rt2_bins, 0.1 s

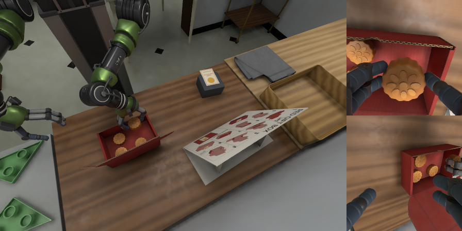R 331 -231 212, 18 47 -86, -10 88 46, 77, tips 0 -48 145, 12 47 146, -12 46 147. L 374 37 106, 11 1 -99, -2 100 1, 48, tips 0 34 145, 12 -30 146, -12 -33 147. Base. Camera 710 39 736, -40 24 -88, 46 89 3

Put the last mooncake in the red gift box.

0 128 128 128 128 128 128 99 128 128 128 128 128 128 128 128 128 129 128 115 128 130 128 188 128 128 128 128 128 128 128 128 128 128 128 128
